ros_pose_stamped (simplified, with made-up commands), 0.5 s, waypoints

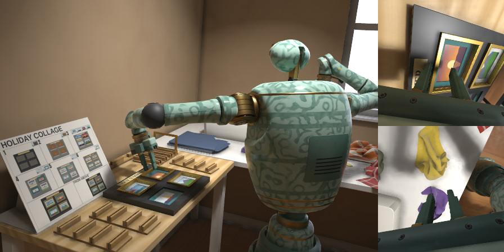R 321 -370 306, -1 1 -100, -96 29 1, 26. L 368 485 47, -28 -26 -93, -69 -62 38, 35. Base. Camera -1041 946 605, 89 -40 -24, -40 -92 6
right_pose: {position: {x: 0.3214, y: -0.3700, z: 0.3056}, orientation: {x: 0.596, y: -0.803, z: -0.005, w: 0.002}}
right_gripper: {position: 0.0258}
left_pose: {position: {x: 0.3682, y: 0.4852, z: 0.0470}, orientation: {x: 0.898, y: -0.396, z: -0.076, w: 0.176}}
left_gripper: {position: 0.0348}
base: {forward: 0.0000, left: 0.0000, turn_left: 0.000}

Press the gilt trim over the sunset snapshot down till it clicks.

right_pose: {position: {x: 0.3214, y: -0.3702, z: 0.3056}, orientation: {x: 0.596, y: -0.803, z: -0.005, w: 0.002}}
left_pose: {position: {x: 0.3532, y: 0.4662, z: 0.0746}, orientation: {x: 0.914, y: -0.399, z: -0.027, w: 0.064}}
left_gripper: {position: 0.1100}
base: {forward: 0.0000, left: -0.0001, turn_left: 0.000}
